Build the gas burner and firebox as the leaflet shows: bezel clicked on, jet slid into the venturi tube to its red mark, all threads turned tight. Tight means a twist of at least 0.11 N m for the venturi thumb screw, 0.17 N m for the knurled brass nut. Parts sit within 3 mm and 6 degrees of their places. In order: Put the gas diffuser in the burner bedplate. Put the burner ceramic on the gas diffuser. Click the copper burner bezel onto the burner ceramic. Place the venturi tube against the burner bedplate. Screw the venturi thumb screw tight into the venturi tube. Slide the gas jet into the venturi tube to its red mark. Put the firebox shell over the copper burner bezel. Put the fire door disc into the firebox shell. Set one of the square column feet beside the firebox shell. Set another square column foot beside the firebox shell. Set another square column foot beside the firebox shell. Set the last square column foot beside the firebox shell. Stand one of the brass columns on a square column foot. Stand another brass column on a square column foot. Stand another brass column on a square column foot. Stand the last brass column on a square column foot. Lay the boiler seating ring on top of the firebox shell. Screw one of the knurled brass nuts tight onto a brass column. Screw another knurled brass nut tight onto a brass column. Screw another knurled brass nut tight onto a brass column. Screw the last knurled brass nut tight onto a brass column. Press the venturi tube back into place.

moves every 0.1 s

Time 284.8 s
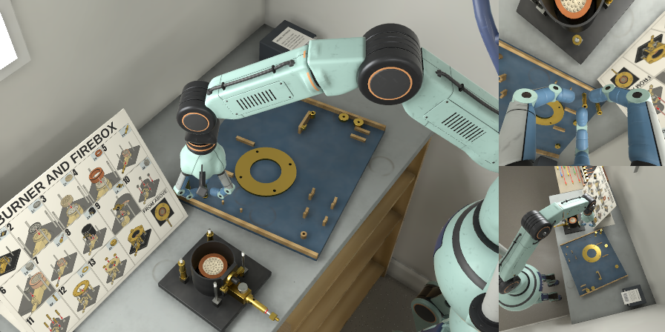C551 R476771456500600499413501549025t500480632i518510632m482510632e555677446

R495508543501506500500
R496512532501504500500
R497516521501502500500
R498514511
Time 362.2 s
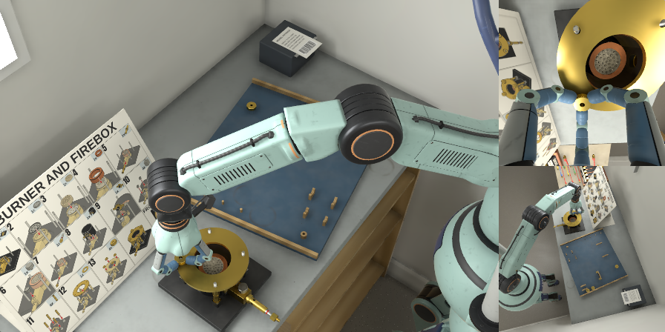C551 R465781415501600500520500402019t500483632i515509632m485509632e546691426

R501500500500558500500
R501500500500559500500
R500500500500559500500
R500500500500559500500
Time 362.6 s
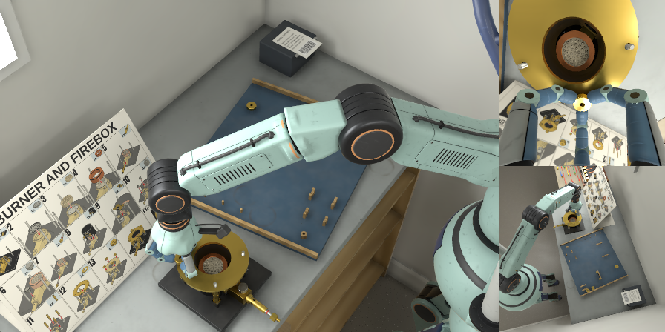C551 R465781415501600500437500423019t500483632i515509632m485509632e546691426

R500500500500558500500
R500500500499558500500
R500500500499558500500
R500500500500558500500
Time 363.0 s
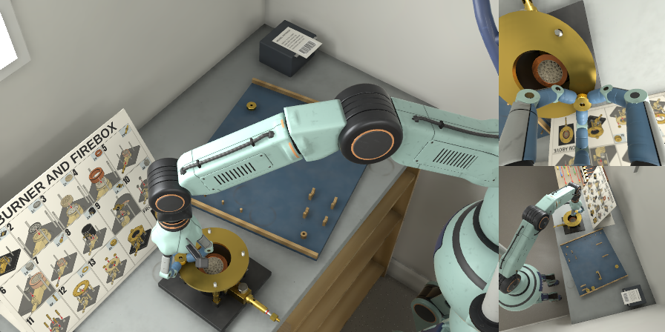C551 R465781415501600499400501501019t500483632i515509632m485509632e546691426

R500500500500558500500
R500500500500558500500
R500500500500558500500
R499500500500558500500
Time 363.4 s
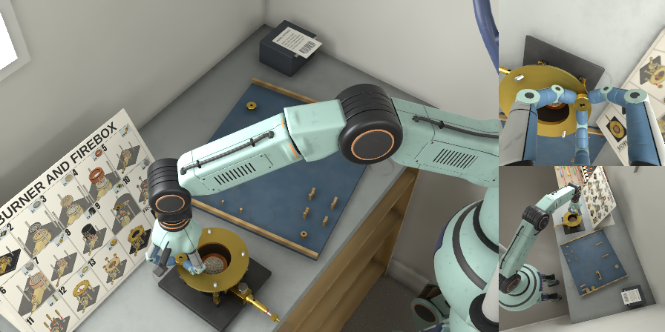C551 R465781415501600499437501578019t500483632i515509632m485509632e546691426

R499500500500559500500
R500500500500558500500
R500500500500558500500
R499500500500558500500
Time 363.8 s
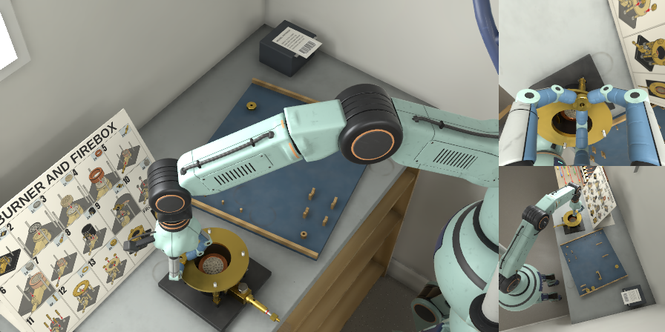C551 R465781415501600499522501598019t500483632i515509631m485509632e546691426

R500500501500558500500
R500500501500558500500
R500500501500554500500
R500500501500534500500
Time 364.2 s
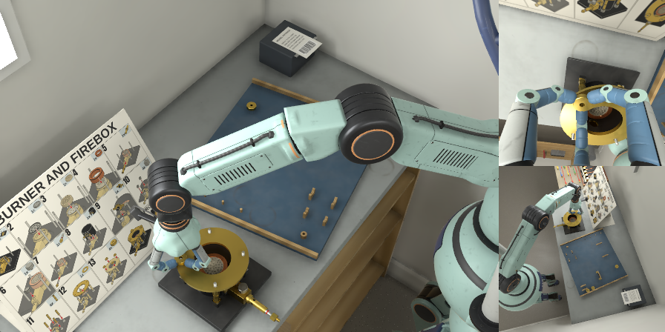C551 R465781415500600499589500546019t500483632i515509631m485509632e546691426

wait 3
Rt500503498i496498498m504497498
Rt500499500i499500500m501500500
Rt500498500i502501500m498501500
Rt500497500i503502500m498502500
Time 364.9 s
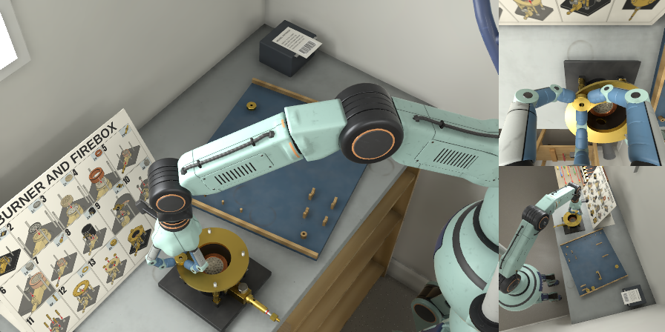C551 R465781415500600499593500538023t500481632i516509632m483509633e546691426

hold
R500500500i501501500
hold
hold
R500500500500487500500
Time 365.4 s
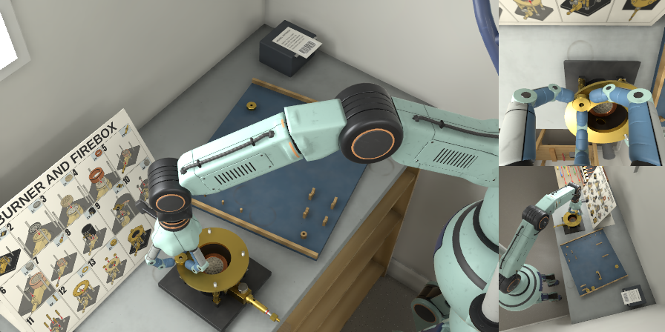C551 R465781415500600499592500540026t500479632i518511632m482511633e546691427

R500500500500464500500m499500500
R500500500500447500500t500499500i501500500
R500500500500442500500i501500501
R500500500500442500500
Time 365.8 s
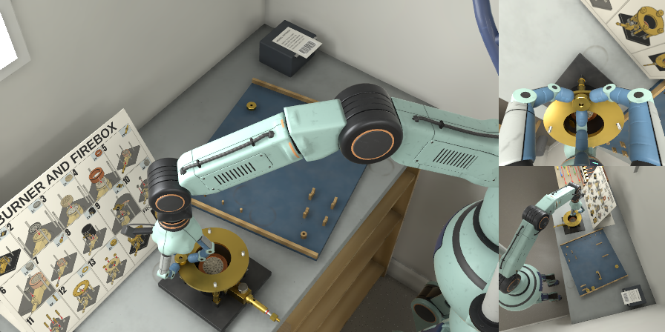C551 R465781415501600499536500593027t500478632i519511632m481511633e546691426

R500500500500442500500
R500500500500442500500
R500500500500442500500
R500500500500442500500
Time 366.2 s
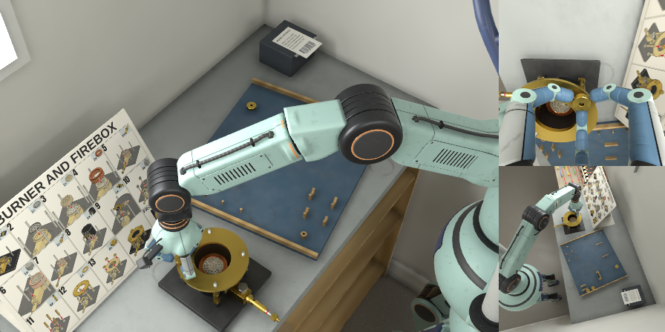C551 R465781415501600500450501587028t500478632i519511633m481511633e546691426

R500500500500441500500
R500500500500442500500
R500500500500442500500
R500500500500442500500
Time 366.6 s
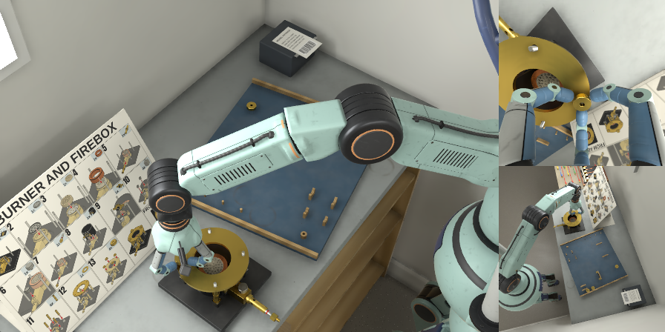C551 R465781415501600500401501516028t500478632i519511633m481511633e546691426

R500500500500442500500
R500500500500442500500
R500500500500442500500
R500500500500442500500
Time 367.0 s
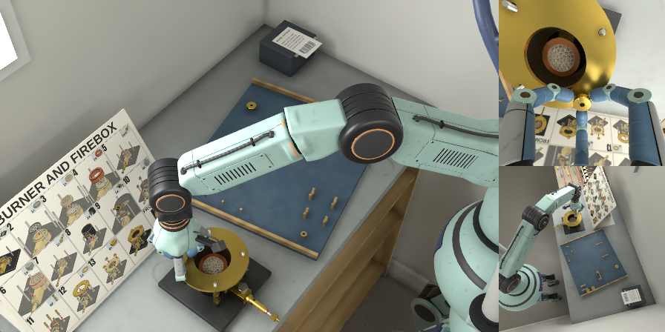C551 R465781415501600499425500434028t500478632i519511633m481511633e546691426

R500500500500441500500
R500500500500441500500
R500500500500443500500
R500500500501443500500
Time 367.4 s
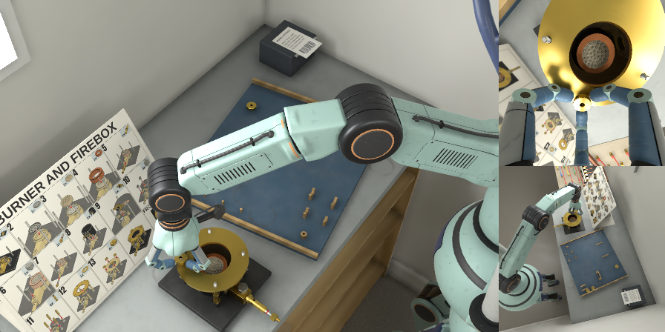C551 R465781415501600499505499400028t500478632i519511633m481511633e546691427

R500500500501442500500
R500500500500442500500
R500500500500442500500
R500500500500441500500
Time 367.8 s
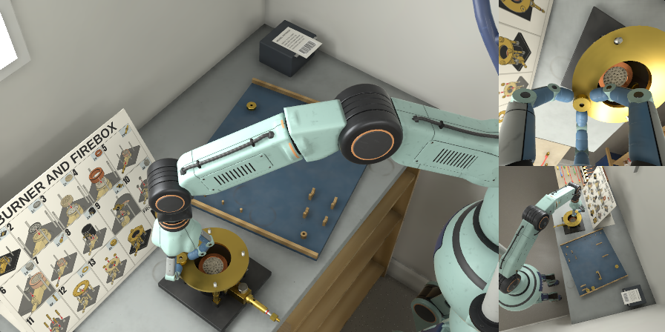C551 R465781415501600500581499441028t500478632i519511633m481511633e546691426

R500500500500442500500
R500500500500455500500t500505501i495498500m504498500
R500500500500479500500
Rt500505500i496498500m504498500
